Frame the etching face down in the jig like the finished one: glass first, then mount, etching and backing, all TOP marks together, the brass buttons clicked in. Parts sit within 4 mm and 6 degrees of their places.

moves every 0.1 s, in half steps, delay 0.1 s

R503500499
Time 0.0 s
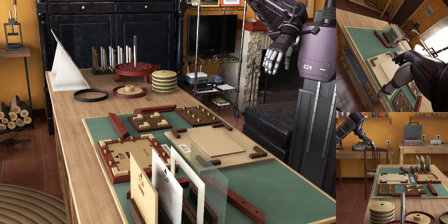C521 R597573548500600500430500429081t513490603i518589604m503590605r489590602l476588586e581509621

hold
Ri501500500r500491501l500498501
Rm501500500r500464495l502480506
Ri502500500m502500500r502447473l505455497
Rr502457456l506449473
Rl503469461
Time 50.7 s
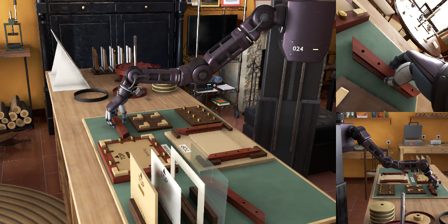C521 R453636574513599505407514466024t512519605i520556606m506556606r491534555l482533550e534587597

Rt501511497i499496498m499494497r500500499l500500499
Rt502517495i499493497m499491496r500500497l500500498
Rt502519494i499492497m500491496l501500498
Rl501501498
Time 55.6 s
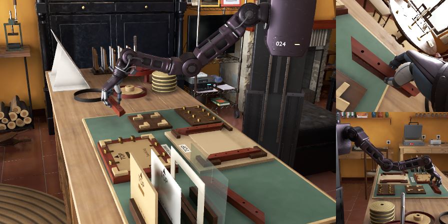C521 R443623606514599503408514463023t512520605i520555605m506555605r492536547l482535543e523587627

B460478500
B471484500
B483491500
hold
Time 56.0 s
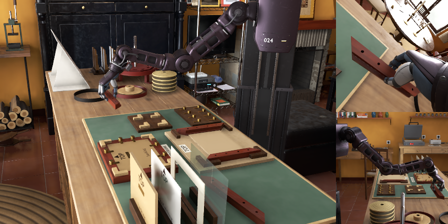C521 R439623618514599503408514463023t512520605i520555605m506555605r492536547l482535543e519587642

hold
hold
hold
hold
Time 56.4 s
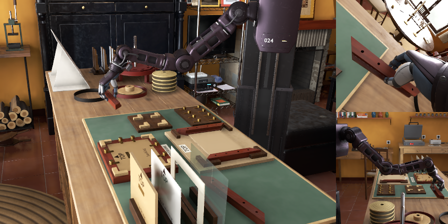C521 R440623616514599503408514463023t512520605i520555605m506555605r492536547l482535543e519587641

hold
hold
hold
Rt503519494
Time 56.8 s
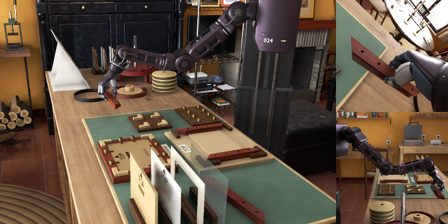C521 R440623617514599503408514463023t512520605i520555605m506555605r492536547l482535543e518587641

hold
hold
R506496489498498499500
R507496488
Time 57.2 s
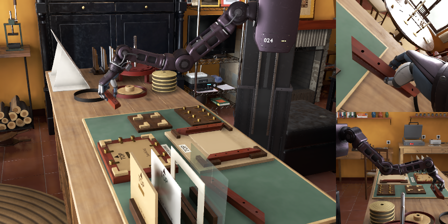C521 R440623616514599503408514463023t512520604i520555605m506555605r492536547l482535543e518587641

hold
hold
hold
hold
R503488499e498488499
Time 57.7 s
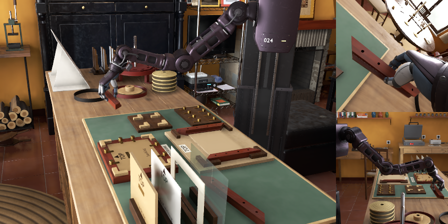C521 R440623615514599503408514462023t512520604i520555605m506555605r492536547l482535543e519587641

R503472499e498474499
R502454501e498460499
R504444501e496454501
R502444501e496452501
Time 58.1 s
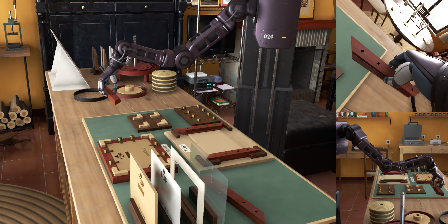C521 R440616615514599503408514462023t512520604i520555605m506555605r492536547l482535543e518581641

R503454499e498454499
R503460499e498454499
R503458499e500454500
R503458499e498454499
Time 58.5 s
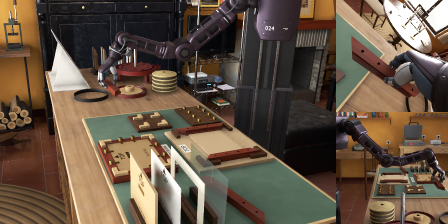C521 R440607615514599503408514462023t512520604i520555605m506555605r492536547l482535543e518572641

R503468499e501458498
Re501476498
hold
hold
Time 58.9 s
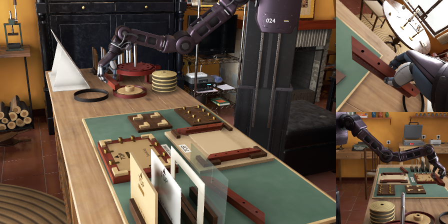C521 R440603615514599503408514462023t512520604i520555605m506555605r492536547l482535543e519567641

R502496501
hold
hold
R505498485500492500500
R508502465499484502500e491490501
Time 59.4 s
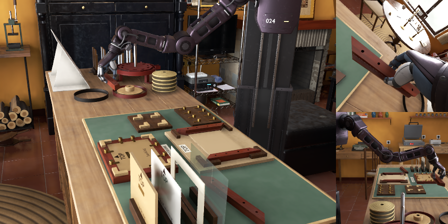C521 R440603615514599503409514462023t512520604i520555605m506555605r492536547l482535543e518567641

R512506438499472502500e486482503
R515510416497460501500e483478489
R521512399494452504500
R526512386493448508500
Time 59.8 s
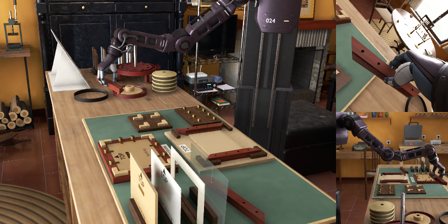C521 R442605600512599505421512440023t513520604i520555605m506555605r492536547l482535543e516564638

R531512379488446515500
R533508380482448519500
R532504386477454523500
R527496389470462530500
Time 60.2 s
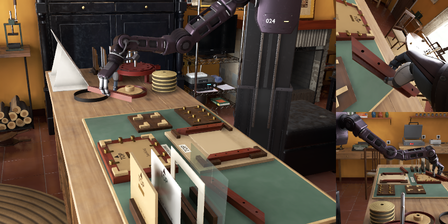C521 R447608579501600499443500418023t513520604i520555605m506555605r492536547l482535543e518564629

R521486389463472533500
R514476390457482536500
R507464392454494534500i498492498m499493498
R501456396452506534500
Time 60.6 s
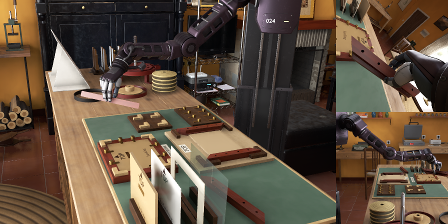C521 R449604553479593470463464415023t513520604i520555605m506556605r492536547l482535543e523567621

R500448400454518528500
R501444403454528522500
R509450410459536509500e541488421
R519462418465542496500e551482412
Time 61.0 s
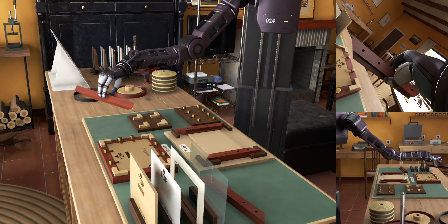C521 R448595536461578450459437434023t513520604i519556605m505556606r492536547l482535543e529566608

R533478431476542485500e566480405
R544496448485540476500e577470398
R550510463496534471500e577452398
R551520476501526473500e565430407
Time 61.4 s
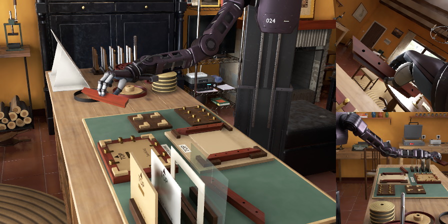C521 R454592523456575451437435458023t513520604i519556605m505556606r492536547l482535543e543561589

R554526485507518475500e549414418
R558530487509514476500e532412435
R562530486509514474500e520416450
R582538489516514467500e520412456
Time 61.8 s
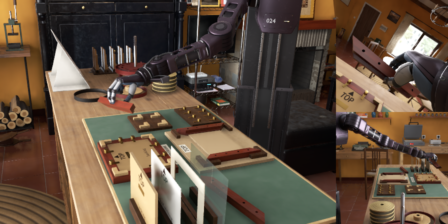C521 R465599520465585460420451465023t513520604i519556605m505556606r492536547l482535543e551545576

R608548490522514461500
R627552497529510460500
R636550506534508459500
R639542516538504460500
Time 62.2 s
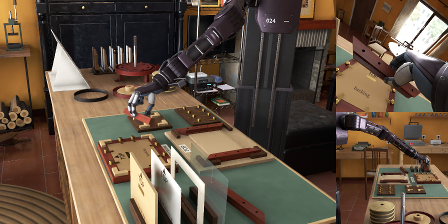C521 R486608519484595475409475466023t513520604i519556605m505556606r492536547l482535543e558530569

R636536523539502463500e540460483
R632528530539498467500
R624524534538494471500
R590528528529494479500t501519495m500492497
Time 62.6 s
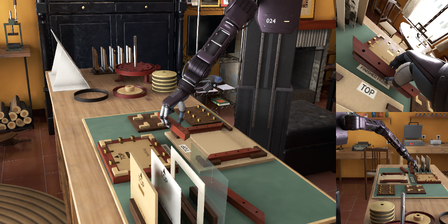C521 R516616525509600504407510464023t513520604i519556605m505556606r492536547l482535543e567523566

R556540522520496486500
R525544513
R509540505
R501524503
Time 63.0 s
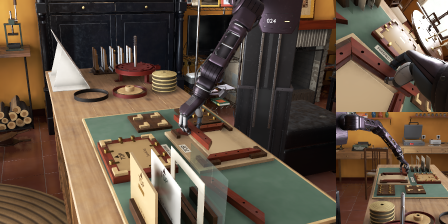C521 R524623527515598513409519463023t511520605i519555605m505556606r492536547l482535543e569528567

R501510503
hold
hold
hold
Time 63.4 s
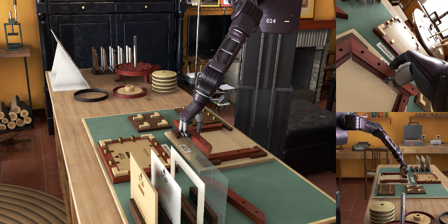C521 R524626528515598512409519463023t511520605i519555605m505556606r492536547l482535543e569530567

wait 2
R501496503
R501496504
hold
R501498503
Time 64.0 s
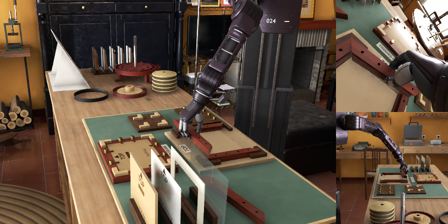C521 R523625528515598512409519463023t511520605i519555605m505556606r492536547l482535543e569530567

Rt504519494
hold
R502500501502502501500
R501504498502504501500
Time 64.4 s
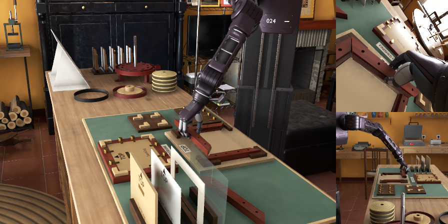C521 R523626528515598513409519464023t512520605i519556605m505556606r492536547l482535543e569530567

R501508498502506501500
R501510498502506501500
R503510499502506501500
R503510499
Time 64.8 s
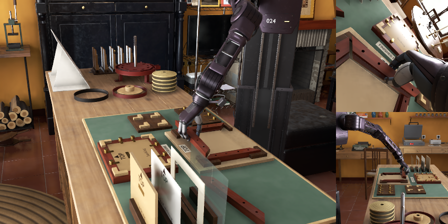C521 R523628527515598514407519468023t512520605i519556605m505556606r492536547l482535543e569534568

R504510499
R502508501502500501500
R501504496500502500500
R501502492
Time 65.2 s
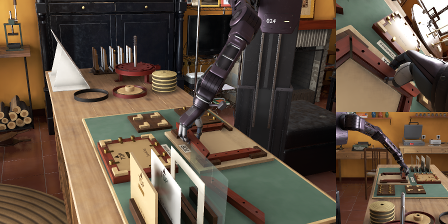C521 R523630526515598514407519469023t512520605i519555605m505556606r492536547l482535543e568537569

R503502491496504499500
R503502492496506499500
R505500498496506499500e494500500
R510500501496506499500e501496498
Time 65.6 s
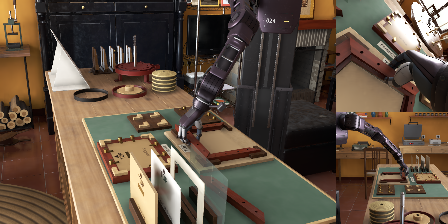C521 R523631525517598512406520471023t511520604i519555605m506556606r492536547l482535543e567539570

R508504503494504498500e500494500
R504506501492500499500
R497504501492498499500
R494500500496496499500
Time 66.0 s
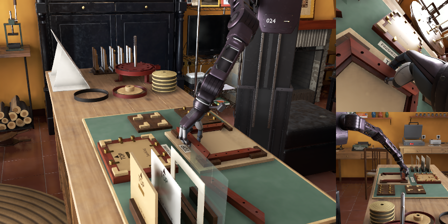C521 R524632525518598507406519471023t511520604i519555605m505556606r492536547l482535543e567538570

R496502501497496501500
R499506502496498505500i500494499
R503506503497500508500
R503504503497500508500
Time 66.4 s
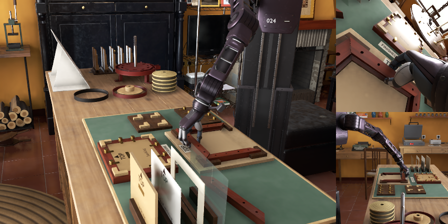C521 R523633525516599506406517469023t511519605i520554605m505555605r492536547l482535543e568539570

R504502501
R504502501
Rt504520495i499492498m499492498
hold
